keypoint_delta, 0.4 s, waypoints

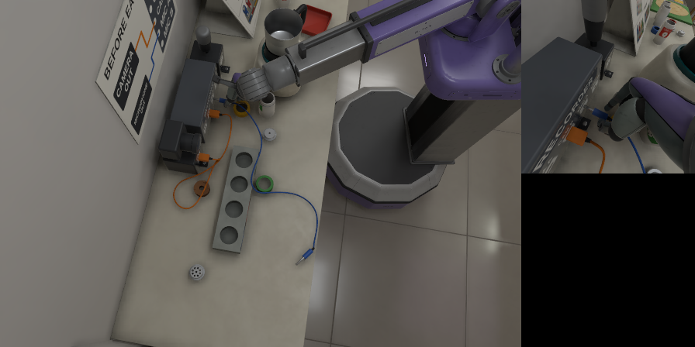R -79 1113 611, -41 89 -19, 17 28 95, 5, tips 15 31 122, 15 65 123, 7 36 86, -8 31 78, -18 32 70. Base. Camera 1169, 1 95 32, 100 -2 0

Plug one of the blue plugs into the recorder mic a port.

R500508498500502504498499495t500500500i500500500m500500500r500500499l500500500 B500500500
